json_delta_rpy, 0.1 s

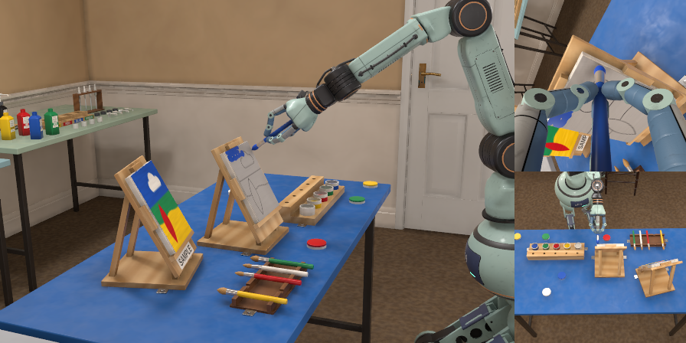R 592 3 280, 77 -21 -61, -59 15 -79, 6, tips 0 -11 145, 10 5 145, -9 5 145. Base. Camera 427 1634 608, 12 -96 -25, -99 -12 -1

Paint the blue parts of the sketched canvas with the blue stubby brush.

{"arm": {"position": {"x": -1.3, "y": 1.7, "z": -6.0}, "grip": 0.08}}
